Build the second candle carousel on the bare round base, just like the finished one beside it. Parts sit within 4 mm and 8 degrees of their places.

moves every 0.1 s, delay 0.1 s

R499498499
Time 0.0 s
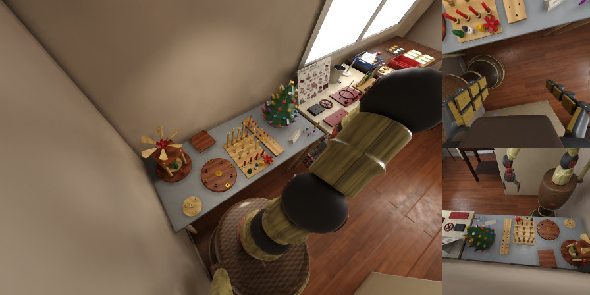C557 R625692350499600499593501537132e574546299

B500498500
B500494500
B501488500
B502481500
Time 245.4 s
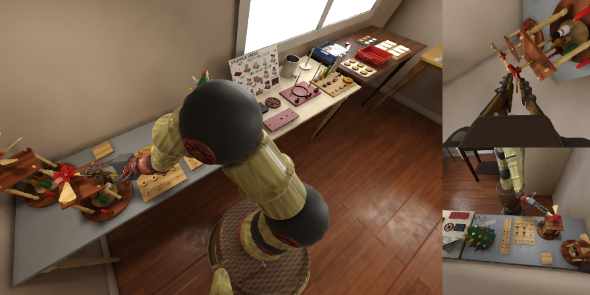C557 R379639310402519495519587454019e500540283

hold
hold
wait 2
R505498500
R510497500
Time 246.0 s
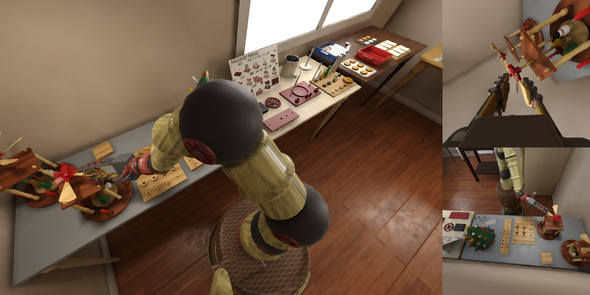C557 R379639311402519495519587454034e500540283

R519495500
R527492501500500500486
R537491503499500498500
R542490506498500496500
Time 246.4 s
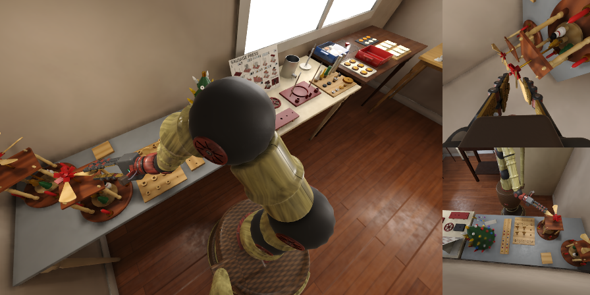C557 R385638311402519495519587454034e505538282

R537493511495500489500
R527497516492500482500
R519501521491501478500
R515505524492503477500
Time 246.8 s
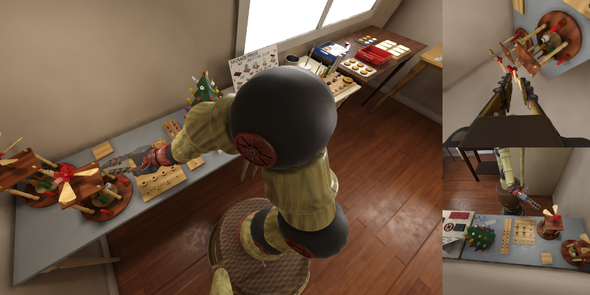C557 R398636314404529494528582450020e516532278

R514508526494504477500
R513511527496505478500
R511513527497505479500
R509515526497506480500
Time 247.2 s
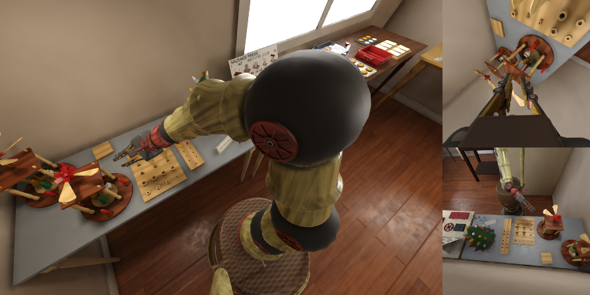C557 R405640325420559493551561439020e519529278

R507517525497505481500
R506518524497505481500
R505519523497505480500
R504519522497505480500
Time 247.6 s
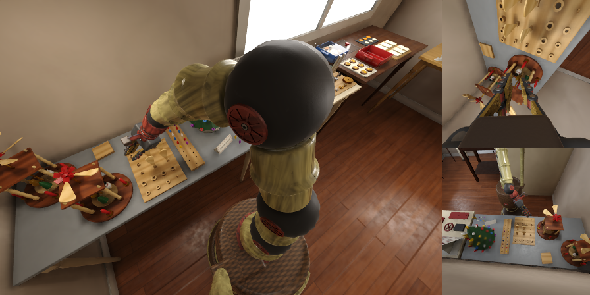C557 R407647335438579494561543433020e513529283

R502519521497506479500
R501520520497507477500
R499520518499509475500
R498520515501511475500
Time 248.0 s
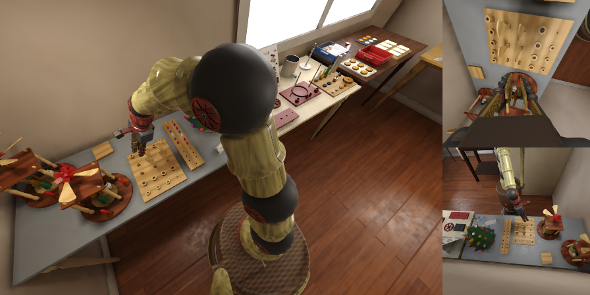C557 R408654343460591494565523427020e502534291

R497521510502512477500
R498524506503511480500
R500527503502507487500
R501527500
